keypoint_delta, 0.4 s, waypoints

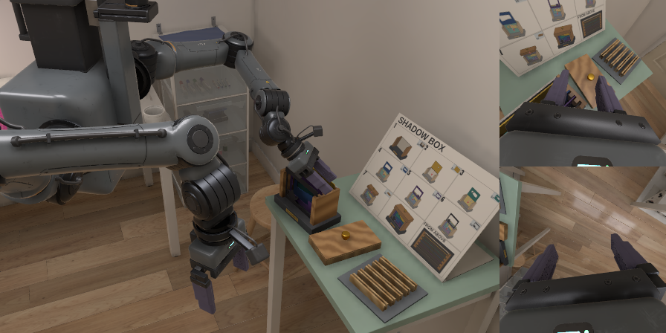R -40 654 557, 7 100 1, -52 5 -85, 94. L 221 820 1053, 73 64 -26, -33 -1 -94, 48. Base. Camera 999, 0 59 81, 100 -1 0

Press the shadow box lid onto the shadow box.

R500500500500500500500500500 L534542419539501577480500583 B500500500
